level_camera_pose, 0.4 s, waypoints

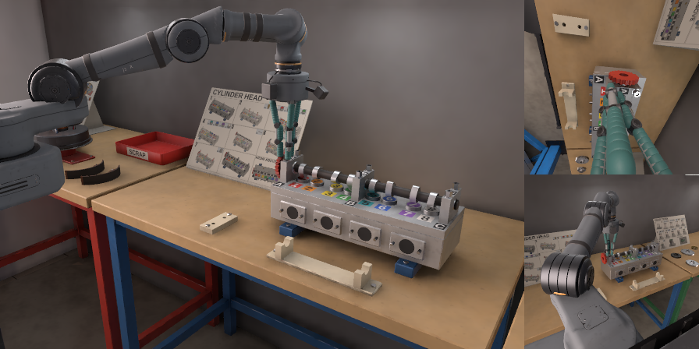R 61 347 1117, 0 100 0, -21 0 98, 16. Base. Camera 1359, 0 34 94, 100 0 0
R515587529500600500479500598016 B500500500

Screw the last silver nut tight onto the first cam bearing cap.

R515586529500600500426500568027
